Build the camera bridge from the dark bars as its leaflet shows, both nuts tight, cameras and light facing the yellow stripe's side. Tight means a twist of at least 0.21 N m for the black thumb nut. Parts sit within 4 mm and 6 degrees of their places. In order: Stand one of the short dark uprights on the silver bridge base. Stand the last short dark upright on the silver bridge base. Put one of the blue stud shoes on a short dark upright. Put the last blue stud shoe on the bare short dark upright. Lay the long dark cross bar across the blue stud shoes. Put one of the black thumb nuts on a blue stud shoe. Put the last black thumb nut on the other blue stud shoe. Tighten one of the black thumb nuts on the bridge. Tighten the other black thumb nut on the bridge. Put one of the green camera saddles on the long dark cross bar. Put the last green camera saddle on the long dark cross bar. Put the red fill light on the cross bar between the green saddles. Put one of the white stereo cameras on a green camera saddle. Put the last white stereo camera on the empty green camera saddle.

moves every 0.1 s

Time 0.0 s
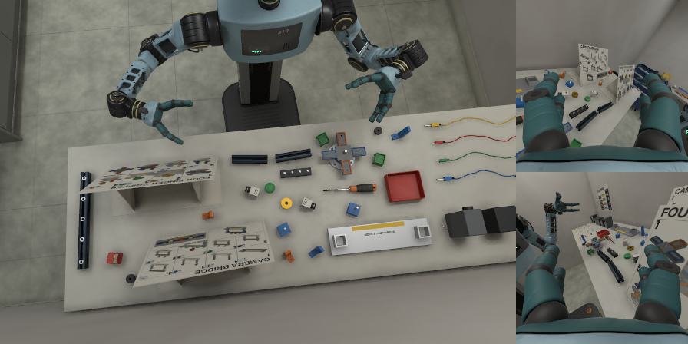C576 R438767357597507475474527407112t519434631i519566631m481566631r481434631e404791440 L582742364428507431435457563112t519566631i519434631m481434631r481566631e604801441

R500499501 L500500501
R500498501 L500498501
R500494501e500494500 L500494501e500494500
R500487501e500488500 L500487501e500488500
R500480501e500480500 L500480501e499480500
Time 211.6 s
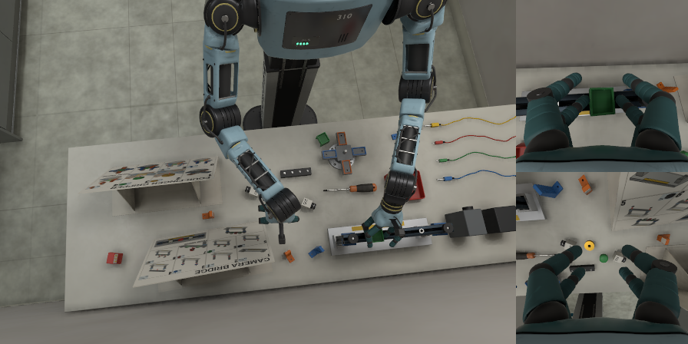C576 R516767281500600500400500495053t518466631i519534631m481534631r481466631e474724343 L596774262497576435400493497054t518535631i519465631m481473630r481532631e618732372

Lm500485500r500506499
Lm500486501
Lm500487501
L502502502m500488501
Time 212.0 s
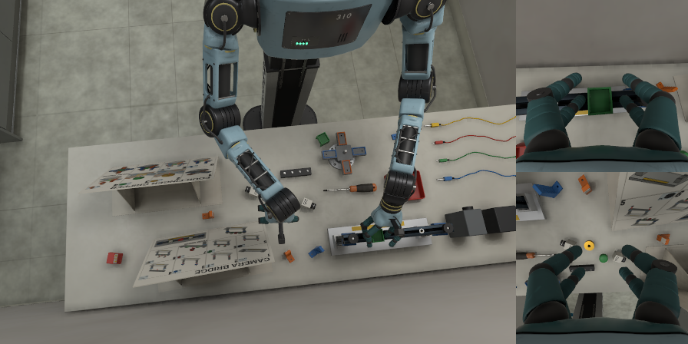C576 R515767281500600500400500495053t518466631i519534631m481534631r481466631e473724343 L595774263497576435400493497054t518535631i519465631m481467630r481535631e617732372

L502498503
L502492505m500489501
L502482508
L501474513500500500500m500500501
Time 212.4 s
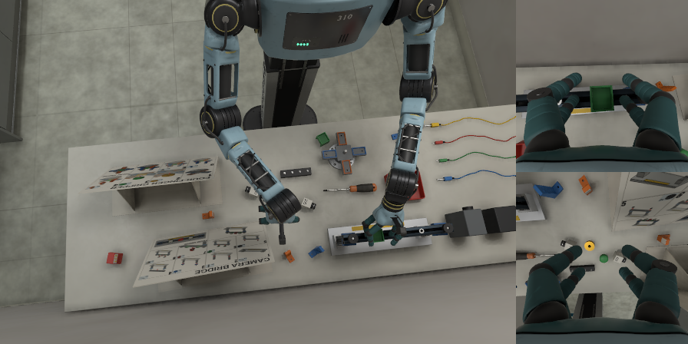C576 R516767280500600500400500495053t518466631i519534631m481534631r481466631e474724343 L596771264497576436400493496054t518535631i519465631m481456631r481535631e618733373

L496475522500502498500m500507500
L491484533501505495500m500509500
L485500545502509492500e514505527
L480514555503512489500e514506534
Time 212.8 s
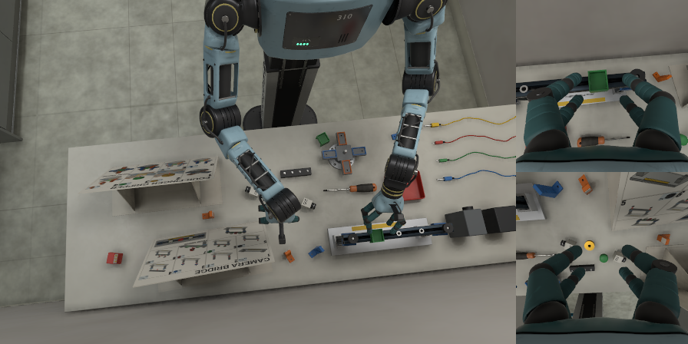C576 R516767281500600500400500495053t518466631i519534631m481534631r481466631e473724343 L594767274498577436400499502054t518535631i519465631m481464631r481535631e622734379

L477524563504514487500e514506538
L475529568505515487500e512505540
L474531570505516487500e511503540
L473532571505516487500e510501538
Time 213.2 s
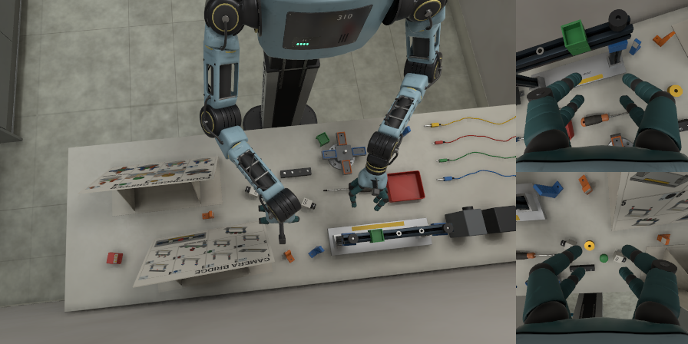C576 R516767280500600500400500495053t518466631i519534631m481534631r481466631e473724343 L586776295499580440402512518054t518535631i519465631m481465631r481535631e626736392

L473532571505517486500e508499536
L473532571505517486500e507499534
L472532571505517487500e504498532
L473532571505517487500e502498529
